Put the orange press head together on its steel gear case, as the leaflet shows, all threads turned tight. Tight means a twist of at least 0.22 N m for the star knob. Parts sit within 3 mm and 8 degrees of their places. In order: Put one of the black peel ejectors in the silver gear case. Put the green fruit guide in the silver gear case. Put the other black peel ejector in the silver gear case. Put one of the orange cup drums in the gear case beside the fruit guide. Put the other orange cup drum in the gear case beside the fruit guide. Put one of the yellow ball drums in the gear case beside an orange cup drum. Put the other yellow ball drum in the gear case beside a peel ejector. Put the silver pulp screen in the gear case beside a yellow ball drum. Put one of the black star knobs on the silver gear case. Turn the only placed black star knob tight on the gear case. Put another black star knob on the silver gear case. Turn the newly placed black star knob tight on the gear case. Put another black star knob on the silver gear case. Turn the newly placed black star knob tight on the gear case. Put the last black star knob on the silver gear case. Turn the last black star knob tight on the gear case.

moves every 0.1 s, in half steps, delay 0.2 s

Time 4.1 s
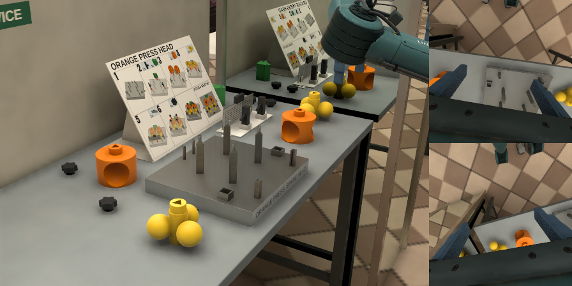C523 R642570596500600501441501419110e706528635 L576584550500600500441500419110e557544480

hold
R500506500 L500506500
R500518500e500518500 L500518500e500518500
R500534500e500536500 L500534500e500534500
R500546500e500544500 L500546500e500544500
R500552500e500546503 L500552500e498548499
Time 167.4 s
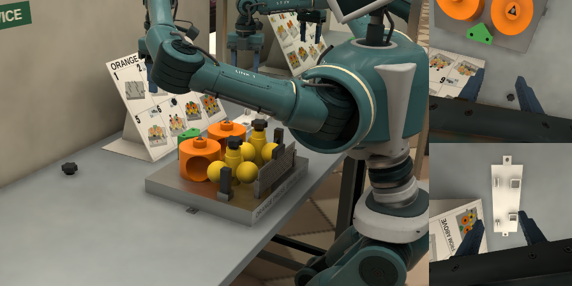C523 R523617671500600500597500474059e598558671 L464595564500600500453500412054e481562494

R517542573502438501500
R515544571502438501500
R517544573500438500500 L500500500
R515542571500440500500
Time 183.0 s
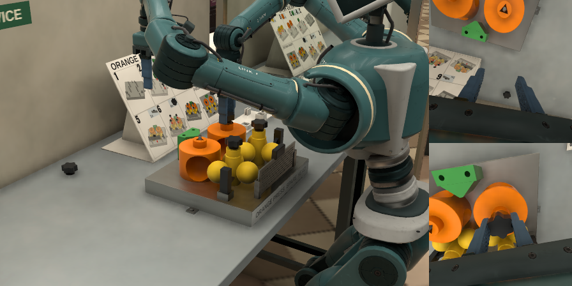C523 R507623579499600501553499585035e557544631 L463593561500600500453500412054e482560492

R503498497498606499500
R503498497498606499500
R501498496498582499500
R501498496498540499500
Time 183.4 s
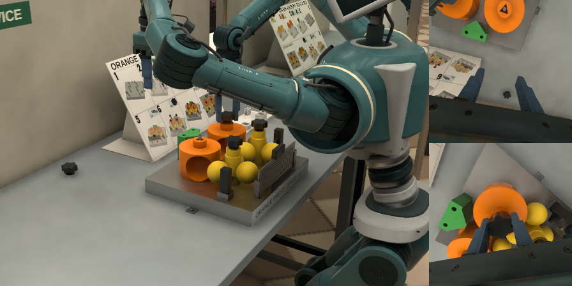C523 R507623580500600501598500520035e559537625 L463593561500600500453500412054e482560492

hold
hold
R501496496497498500514
hold
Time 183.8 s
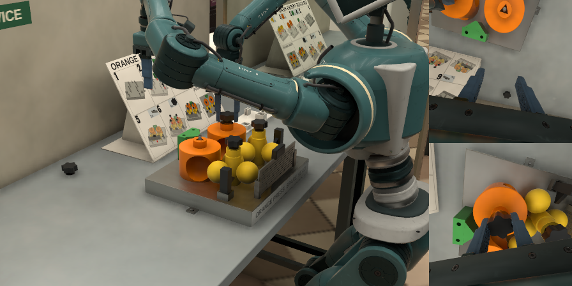C523 R507623580500600501600500492035e561534621 L463593561500600500453500412054e482560492

hold
hold
R500502500500492500500
R500502500500456500500e495508509
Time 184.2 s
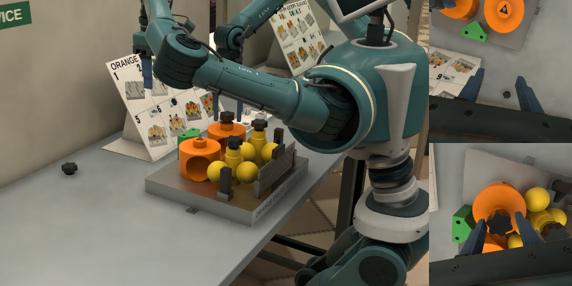C523 R507623579499600500600501493049e561534621 L463593561500600500453500412054e483560492

R500500500500416500500
R499500502500398500500
R500500503500396500500
R500500503502396501500
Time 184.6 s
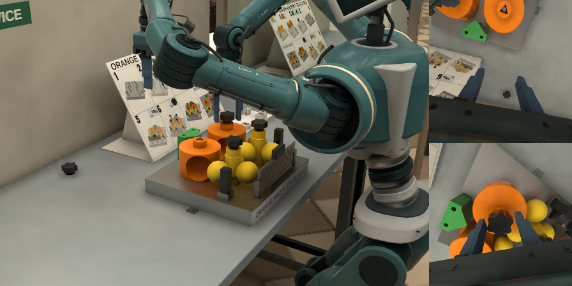C523 R507623579500600500593500536049e560536624 L463593561500600500453500412054e482560492

R499500502499394502500
R499502502499396502500
R500502503500396500500
R502500501500396500500
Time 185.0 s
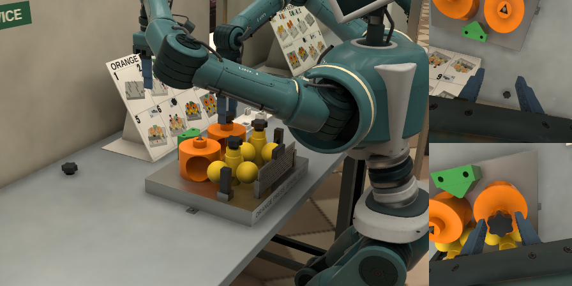C523 R507623579500600500539500592049e557543631 L463593561500600500453500412054e482560492

R500500500499394502500
R500502500500396503500e494522513
R500502500502396501500
R500500500500396500500
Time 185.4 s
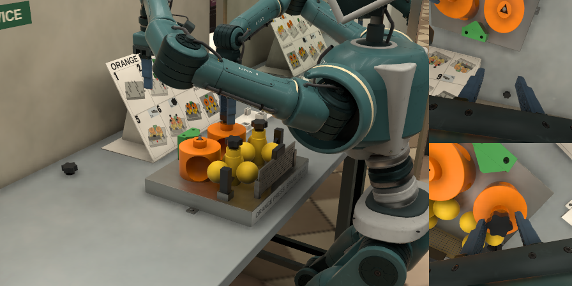C523 R507623579499600500452500587049e555552637 L463593561500600500453500412054e482560492

R499500502500394500500
R499500502500394500500
R500500500500394500500
R500500500500396500500e496520507
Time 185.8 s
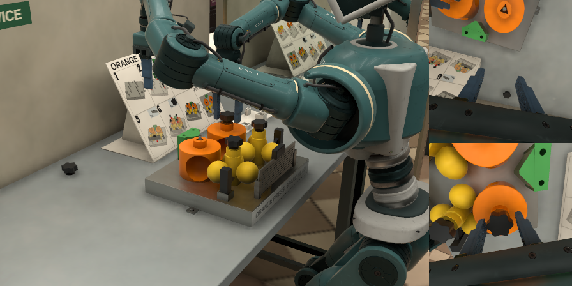C523 R507623579500600500406500535049e553556639 L463593561500600500453500412054e482560492

R502502501500394500500
R500500503500396500500
R500500500500396500500
R500502500500396500500
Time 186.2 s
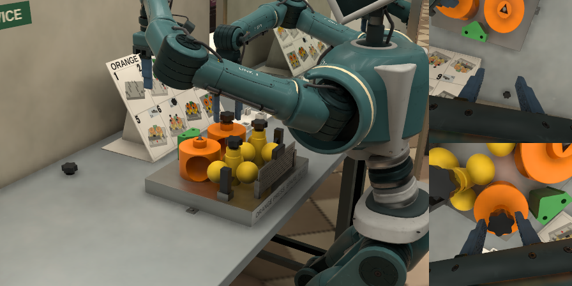C523 R507623580500600500414500448049e552563642 L463593561500600500453500412054e483560492

R500502500500394500500e496514502
R499500502500394500500
R500500500500394500500
R500500500500396500500
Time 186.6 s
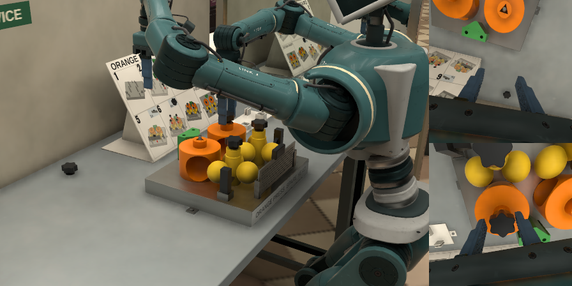C523 R507623580500600500468500405049e551566642 L463593561500600500453500412054e483560492

R500500500500404500500
R502500501500440500500
R500500500500478500500
hold
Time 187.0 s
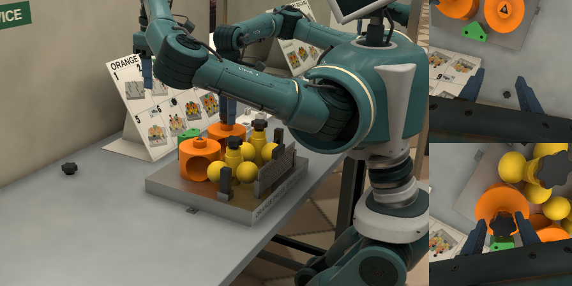C523 R507623580500600500540500408049e550570643 L463593561500600500453500412054e483560492

R500500500500500500460
R500500500500502500460
R500500500500502500460
R498500506502502501463
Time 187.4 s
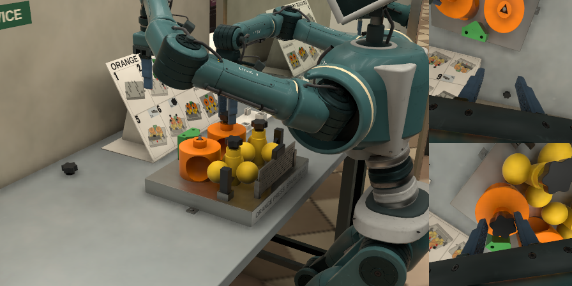C523 R508623579500600500544500410037e550571643 L463593561500600500453500412054e483560492

R498500506500508500500
R498500506500546500500
R498500506502586501500e504480498
R496500507500604500500
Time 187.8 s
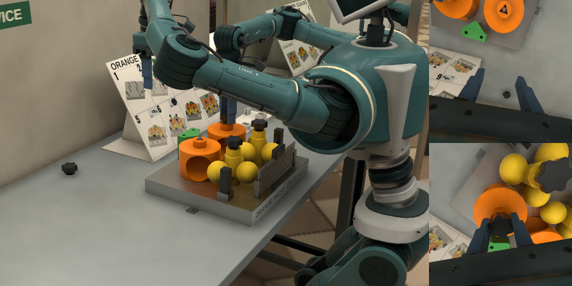C523 R508623579500600500531500405035e550570643 L463593561500600500453500412054e483560492

R496500507501608498500
R496500507501608498500
R496500507501610498500e505474494
R498500509501610498500
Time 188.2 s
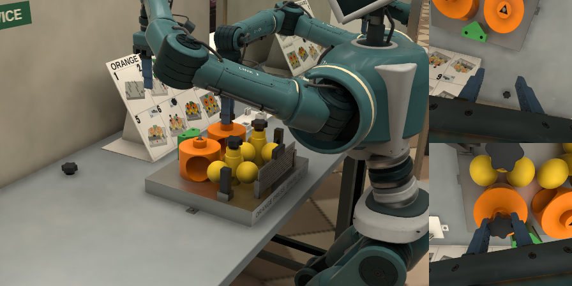C523 R508623578500600500464499407035e551567642 L463593561500600500453500412054e482560492

R498500509501606498500
R498500509501608498500
R498500509501608498500
R498500509501608498500e508474494
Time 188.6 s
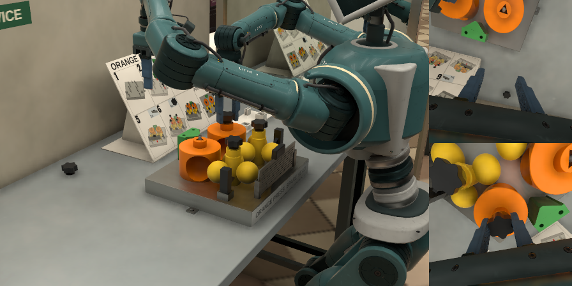C523 R508623578499600500404499471035e552562641 L463593561500600500453500412054e482560492

R501500508500608497500e509470492
R501498508500608497500
R501498508500608497500
R502498507500608497500
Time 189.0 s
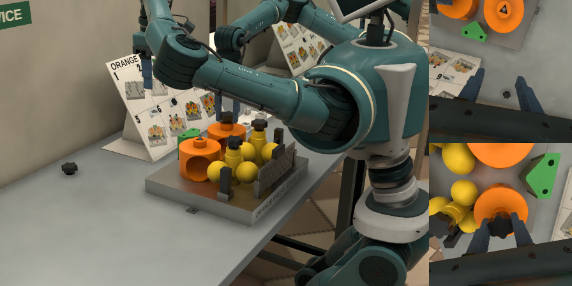C523 R507623579499600500408499540035e553557639 L463593561500600500453500412054e482560492

R502498507500606497500
R503498505500608497500e510468485
R503498505498610499500
R503498505498608499500
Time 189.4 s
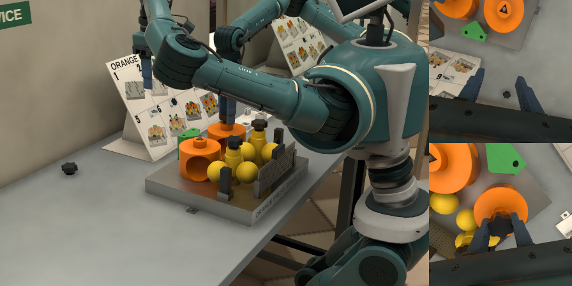C523 R507624579499600501465499594035e554552637 L463593561500600500453500412054e482560492

R503498503497606497500
R503498503497606497500e514468478
R504498501498608499500
R503498500498606499500
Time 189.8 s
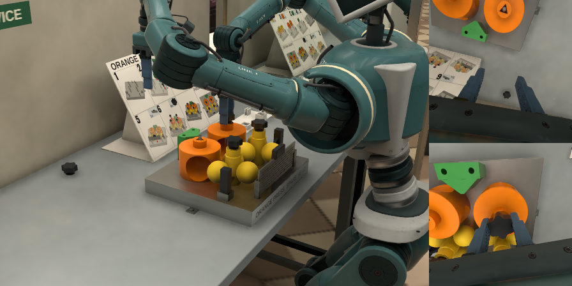C523 R507624579500600501544500590035e556545633 L463593561500600500453500412054e482560492

R503498500498608499500
R503498500498608499500
R503498497498600499500
R501498498498562499500
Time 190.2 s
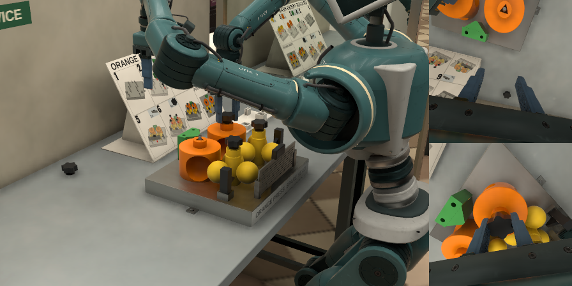C523 R507624580499600500595500530035e559538626 L463593561500600500453500412054e482560492

hold
R501496498498502499500
hold
R501496498498500499514
